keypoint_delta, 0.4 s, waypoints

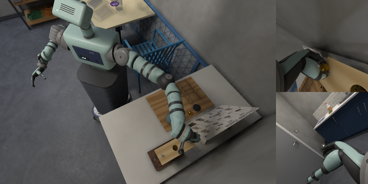R -683 919 571, 48 10 -87, -85 28 -44, 81, tips 13 -10 103, 18 89 104, 3 90 105. L 296 813 152, 0 100 0, -100 0 -8, 19, tips 12 -24 104, 20 -54 105, 5 -56 104. Base. Camera 1115, 2 88 48, 100 -3 0

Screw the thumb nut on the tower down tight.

R501499502500500500500500500 L502501502522499522477499484t503479493i498509497m499508497 B500500500
